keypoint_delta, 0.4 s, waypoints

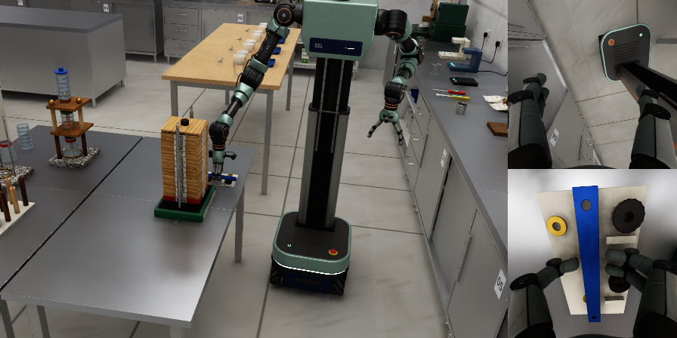R -116 1070 2007, 1 100 0, -15 1 -99, 33, tips 0 -26 130, 12 25 130, -12 24 131. L 657 878 2101, 0 100 0, -89 0 46, 126, tips 0 75 145, 12 -74 147, -12 -74 147. Base. Camera 1085, 2 45 89, 100 -4 0

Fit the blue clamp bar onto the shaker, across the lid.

R500506501499500499499499499t500500500i500500500m500501500 L500500501500500499500500499
